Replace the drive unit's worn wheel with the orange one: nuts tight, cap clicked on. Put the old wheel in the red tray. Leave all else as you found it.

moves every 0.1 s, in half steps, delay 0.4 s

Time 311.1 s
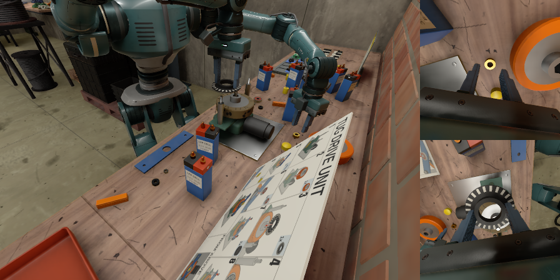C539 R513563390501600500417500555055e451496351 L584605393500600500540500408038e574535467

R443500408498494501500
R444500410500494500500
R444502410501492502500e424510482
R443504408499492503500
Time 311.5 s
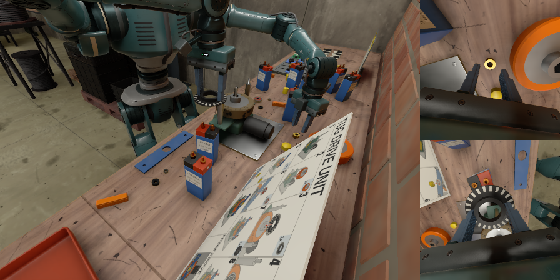C539 R501563370500600500413500550055e433497341 L584605393500600500540500408038e574535467

R443504408498494501500
R444514410500494500500
R445520411500492500500
R447526410498492501500
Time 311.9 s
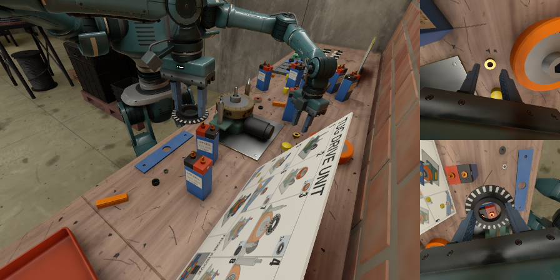C539 R489563350500600501411500545055e416500335 L584605393500600500540500408038e574535467

R448532412498494501500
R448538417500494500500e462520500
R453544426500492500500
R466556441497492499500
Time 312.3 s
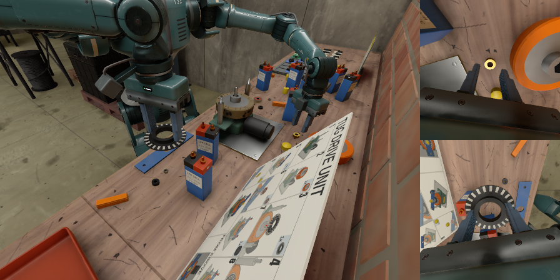C539 R477566330500600500408500540055e402505333 L584605393500600500540500408038e574535467

R474572457498492501500
R485586476500494500500
R493598490500494500500
R498598496500494500500
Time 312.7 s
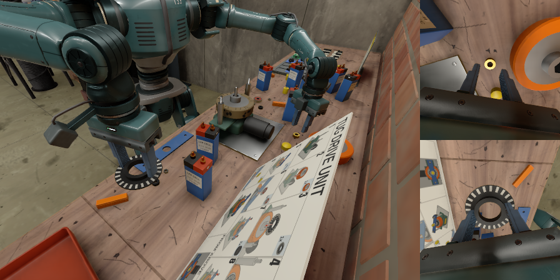C539 R466575312500600500406500535055e394510333 L584605393500600500540500408038e574535467

R502592499e516534496
R501578502499498498500e517526498
R501562502
R500542500
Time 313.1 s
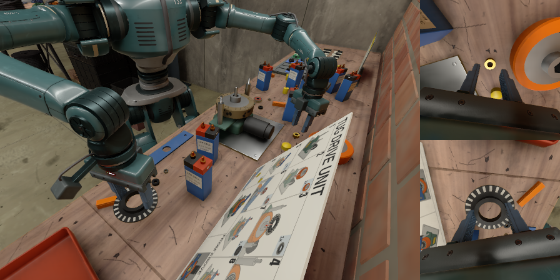C539 R464595308499600500405499530055e394518332 L584605393500600500540500408038e574535467

R500526500
R500516500
R500510500 L500500500
hold
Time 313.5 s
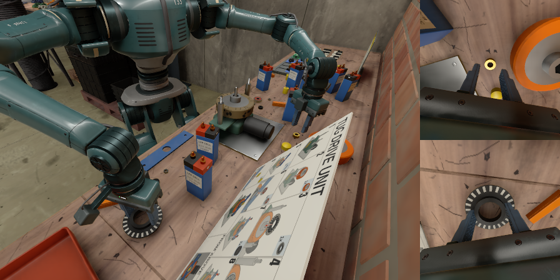C539 R464610308500600500404500528055e397525331 L584605393500600500540500408038e574536467

hold
R500506500
R500500500500500500515
hold
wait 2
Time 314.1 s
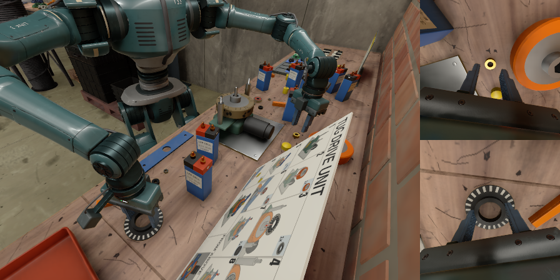C539 R464612308500600500404500528055e398527331 L584605393500600500540500408038e574535467

R500498500
R500492500
R500484500
R500468500
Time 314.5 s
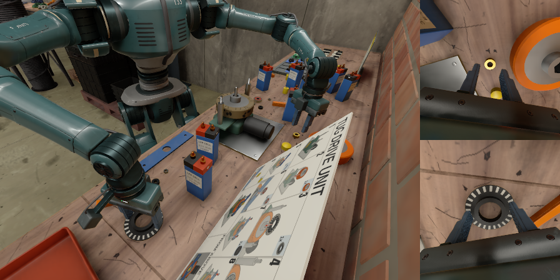C539 R464612308500600500404500528070e398527331 L584605393500600500540500408038e574535467

R501452502500500500486
R501434502
R500418500
R501408502
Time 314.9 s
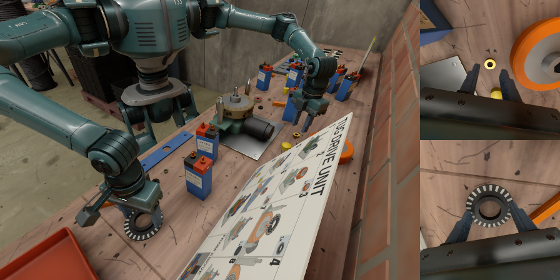C539 R464610308500600500404500528070e397526331 L584605393500600500540500408038e574535467

R505406509
R513414520e500458504
R524426537
R535442556
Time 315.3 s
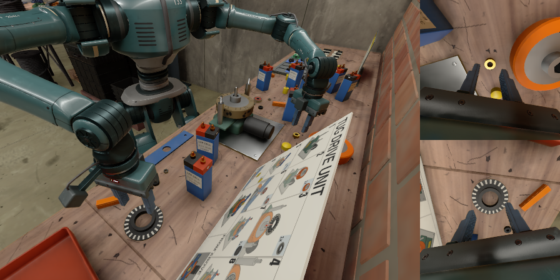C539 R464594308500600500404500528056e394520332 L584605393500600500540500408038e574535467

R544456572
R550464580
R553470585
R555474589
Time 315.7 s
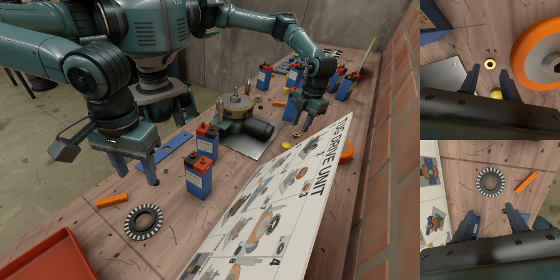C539 R468577314500600500404500529056e393512333 L584605393500600500540500408038e574535467

R555480589e557474505
R555486589
R555492589
R556498590
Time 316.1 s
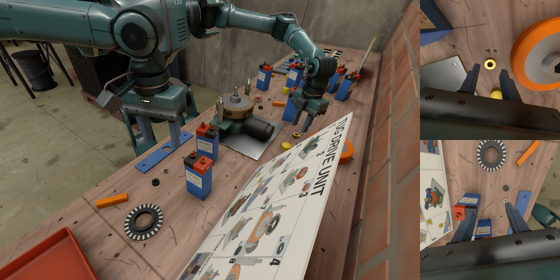C539 R478569332500600500404500529056e401507333 L584605393500600500540500408038e574535467

R555500589
R556500590e579486523
R556500590e580486530
R556498590e580490534
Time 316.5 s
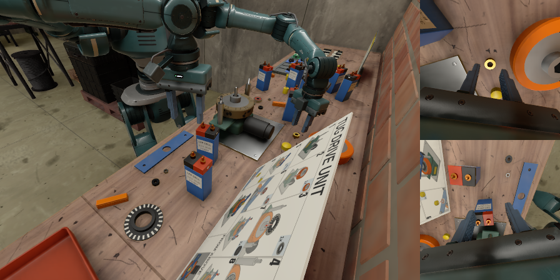C539 R490566352500600500404500529056e414503334 L584605393500600500540500408038e574535467

R556498590e580494539
R556500590e578496544
R555500589e577498549
R556500590e575500555
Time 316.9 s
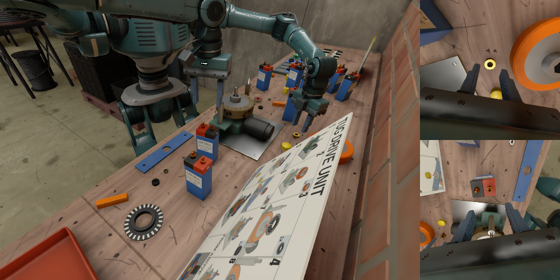C539 R502567372500600500404500529056e431500339 L584605393500600500540500408038e574535467

R555500589e571502559
R547500579
R540500565
R529500546
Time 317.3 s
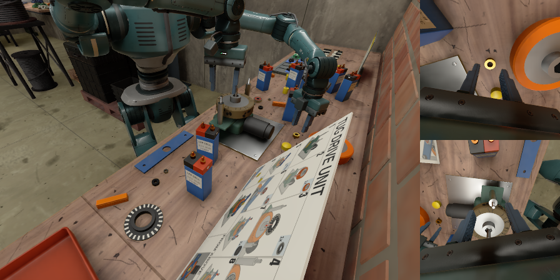C539 R514566392500600500404500529056e449499349 L584605393500600500540500408038e574535467

R518500529
hold
R501500502
hold
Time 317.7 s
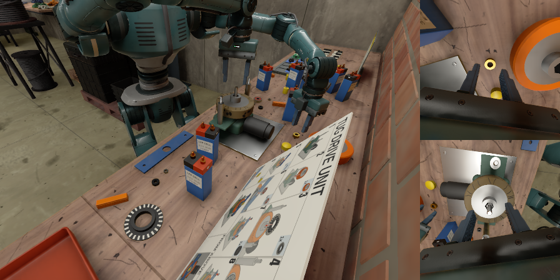C539 R524567408500600500404500529056e463500361 L584605393500600500540500408038e574535467

R500500500
hold
R500506500
R502516499
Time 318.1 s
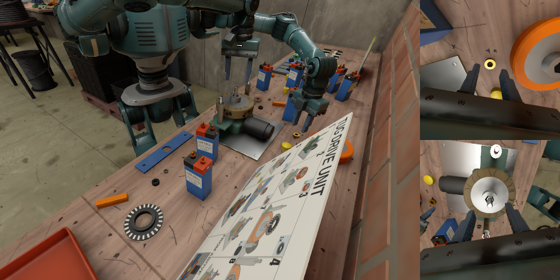C539 R525567410500600500404500529056e465500364 L584605393500600500540500408038e574535467

R502530499
R500540500
R498548501
R500548500
R502542499
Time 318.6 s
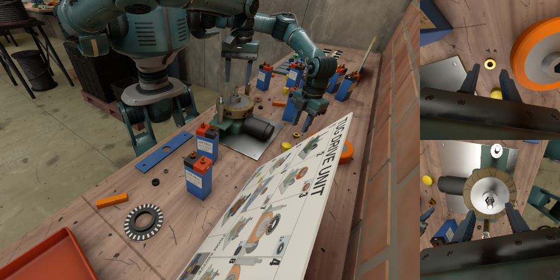C539 R525569410500600500404500529056e465501364 L584605393500600500540500408038e574535467

R502534499
R500526500
R500520500
R500512500
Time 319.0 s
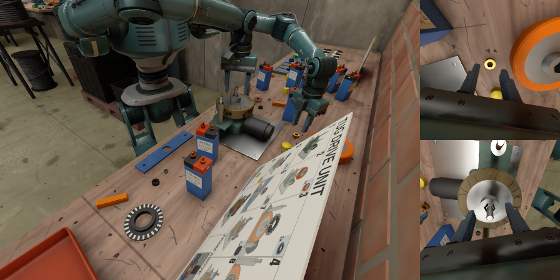C539 R525579410500600500404500529056e467506364 L584605393500600500540500408038e574535467

R500508500
hold
hold
R500500500501500502460
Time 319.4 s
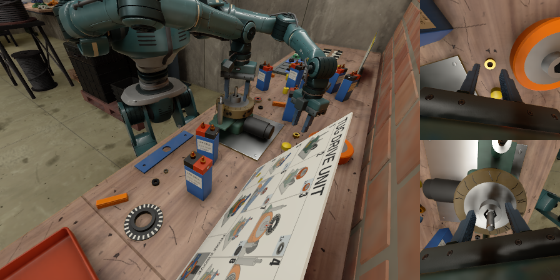C539 R525584410500600500404500528056e468509364 L584605393500600500540500408038e574535467

R500500500501500502460
R500500500500500500460
R500500500500498500460
R500500500500500500490
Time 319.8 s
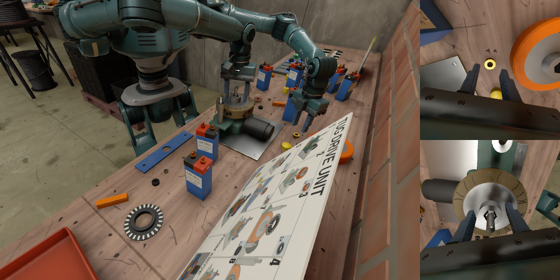C539 R525585410500600500404500529056e468510364 L584605393500600500540500408038e574535467

R500500500500500500490
R500500500500500500490
hold
hold
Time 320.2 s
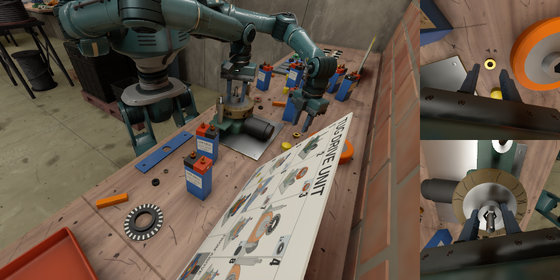C539 R525585410500600500404500528039e468510364 L584605393500600500540500408038e574535467

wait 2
R500494500 L502490499500500500518
R500488500 L503478496500498500500
R500474500 L510464490500494500500
R500460500 L517456482500488500500
R502450499 L532458467500480500500
R502440499 L545466453500472500500
R502440499 L555482445500468500500
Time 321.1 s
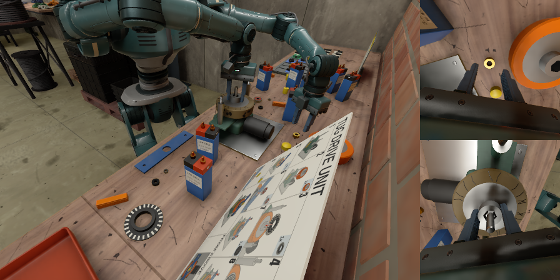C539 R525585410499600500404499528039e468510364 L584603393500600500541500409048e574534467

R500444500 L557494442500466500500
R500446500499500498500 L551504447500470500500
R500446500 L542510459500476500500
R499446498 L527512474499484498500
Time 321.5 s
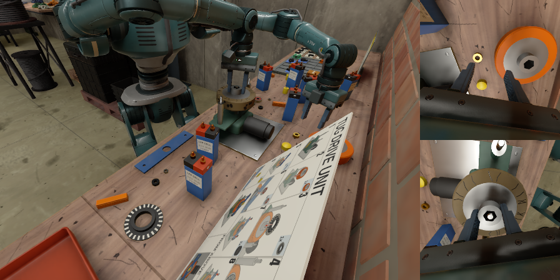C539 R525575410499600500404499528039e467505364 L591594386500600500553500415056e573532459

R495446496e489472501 L515510485499490498500
R487450484e479472491 L508506493
R477452469e467474477
R461456449e453480460
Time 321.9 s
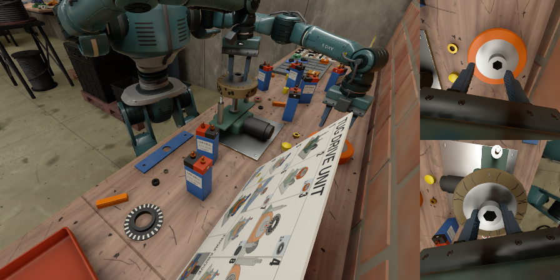C539 R525564410500600500404500528039e465500364 L602594375499600501571501430056e566532440

R449458432e438480449
R442460422e427484444
R439462417e420488445
R439470417e420494450
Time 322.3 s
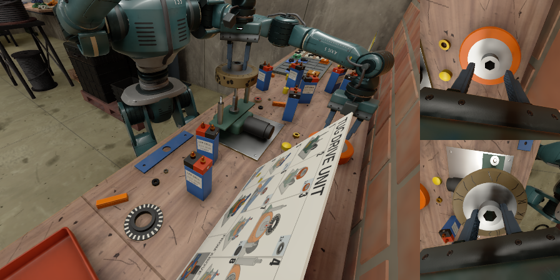C539 R523554407500600500404500528039e461495362 L604596373499600500574501433056e564533436

R438480415e418500454
R437498418e420510457
R437512418e419518460
R439522417e419524464
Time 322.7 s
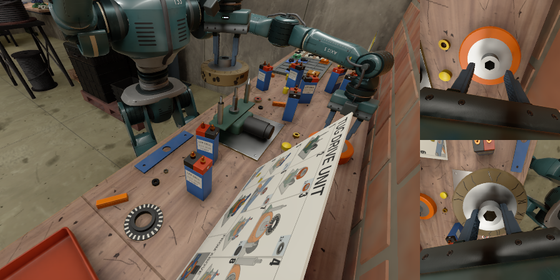C539 R511546390500600500404500528039e446491350 L604596373499600500574501433056e564533436

R439528417e419528469
R437532418e419532473
R439532417e421530479
R438530415e423528487
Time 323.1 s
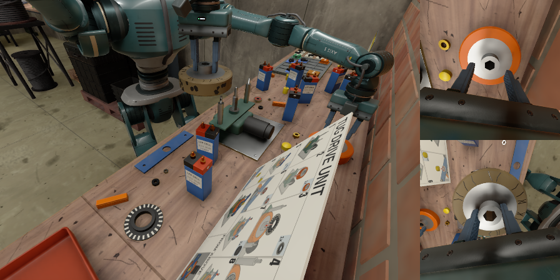C539 R498546372500600500404500528039e428494340 L604596373499600500574501433056e564533436

R439530417e427530492
R438530420e432530496
R439528417e432526500
R439530417e438526504
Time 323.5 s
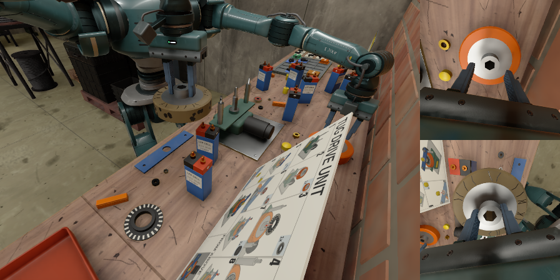C539 R484553353500600500404500528039e410501334 L604596373499600500574501433056e564533436

R439530417e448524505
R437530418e454522507
R437528418e455520509
R440528419e465520507
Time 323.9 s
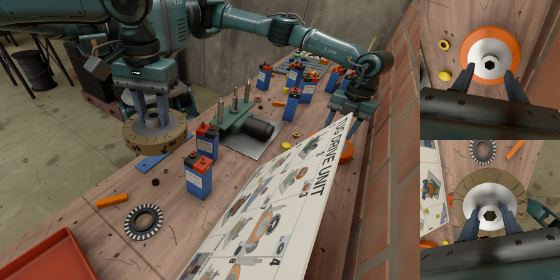C539 R471561334500600500404500528039e395507333 L604596373499600500574501433056e564533436

R439530417e470520507
R439530417e478518505
R439528417e486516503
R440528419e494512501
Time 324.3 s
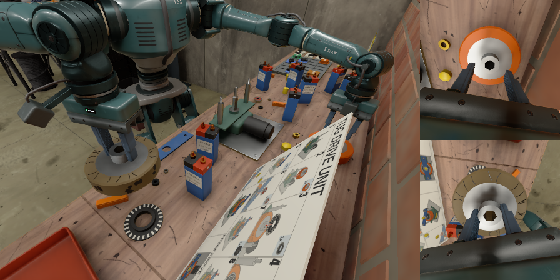C539 R458569316500600501404500528039e384513335 L604596373499600500574501433056e564533436

R440528419e498508501
R440528419
R442528418
R447526427
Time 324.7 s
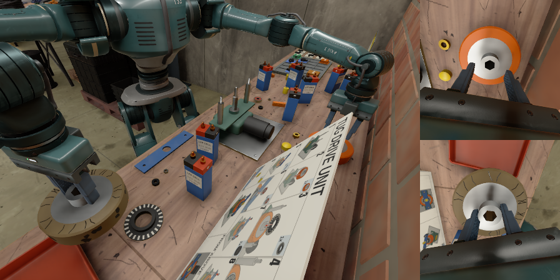C539 R444577297500600501404500528039e379517336 L604596373500600500574500433056e564533436

R457520437
R470510457
R484502475
R496496488 L499500503
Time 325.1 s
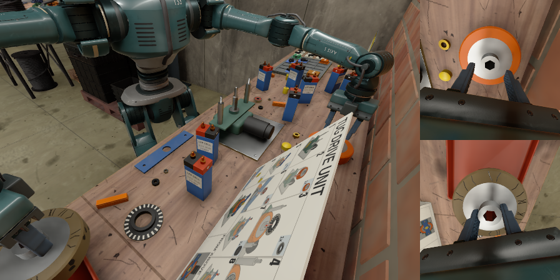C539 R431584279500600501404500528039e380520335 L604596373500600500574501433056e564533436

hold
hold
R501494502
hold
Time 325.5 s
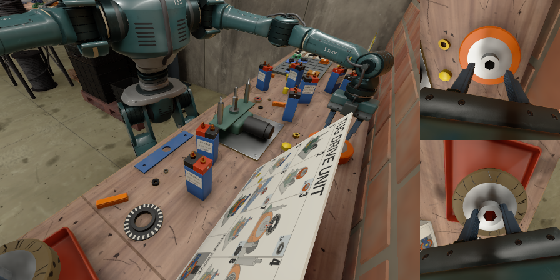C539 R423588269500600500404500528039e385523334 L604596373500600500574501433056e564533436

hold
R501492502
L499500503
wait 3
R504498500 L502504504
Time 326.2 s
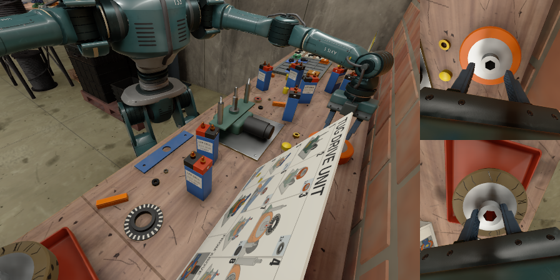C539 R423589268500600500404500528039e385523333 L604596373499600500574501433056e564533436

R507504496 L504510503
R509514495 L504516503
R508524493 L501520502499502498500
R506532494 L501524502
R507538496 L502526504
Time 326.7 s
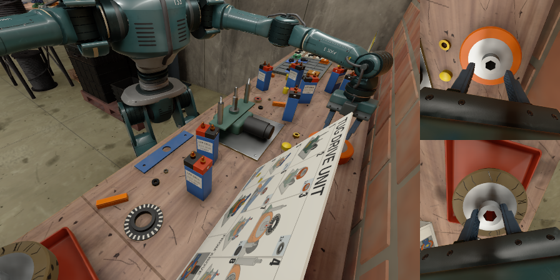C539 R424589268500600500404500528039e385523333 L604596373499600500574501433056e564533437

R504536498 L501522502
R502530499 L500516500
R501520502 L500510500
R501514502 L501508502500500500460
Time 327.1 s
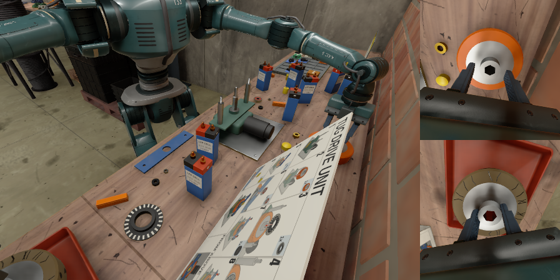C539 R425595267500600500404500528039e389526332 L604601374500600500573500432056e564535437

R501506502 L501504502500500500460
R500510500 L500502500500500500460
L500500500500500500460
L500500500500500500490
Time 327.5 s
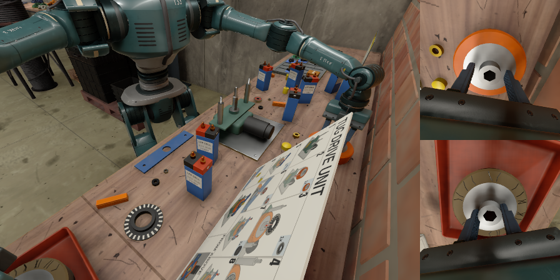C539 R426603266500600500404500528039e392530332 L604604374500600500573500432056e563537436

L500500500500500500490
L500500500500500500490
hold
hold
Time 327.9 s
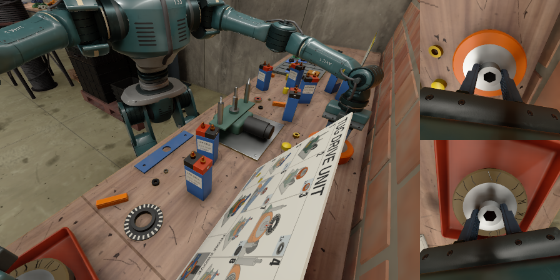C539 R426603266500600500404500528039e392530332 L604605374500600500573500432039e563537435

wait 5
R501502502 L502494499
R501500502500500500515 L499484498
L492470502500504500500
R498498501 L482454505500510500500
L470440512500518500500
L458440518500526500500
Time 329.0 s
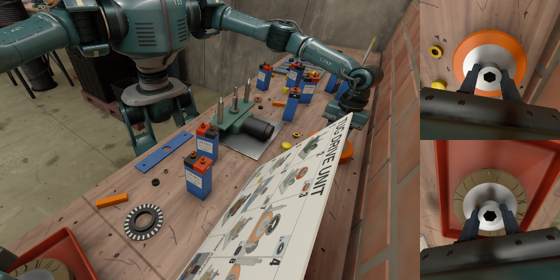C539 R426603266500600500404500528039e392530332 L604605374500600500573500432039e563537436

L447444524498532501500
L440450528498534501500
R498494501 L437448527500536500500
R498484501 L438448524500538500500
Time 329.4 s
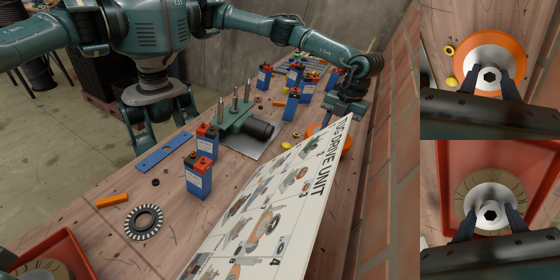C539 R426603266500600500404500528054e392530332 L600596376500600500566500425039e567534442

R501470502 L436450525500538500500
R503460505500500500518 L437450527500538500500
R510452515 L438450529500536500500
R523450526 L437448527498538501500
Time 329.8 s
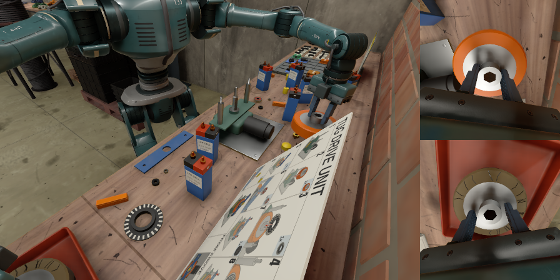C539 R426602267500600500404500528054e392530332 L587586382500600501544500410039e572529455

R539462543 L439450526498538501500
R551480556e484480504 L439452526500536500500e503478521
R560502565e490486503 L436452525500536500500e501476515
R563520570 L437452527500536500500
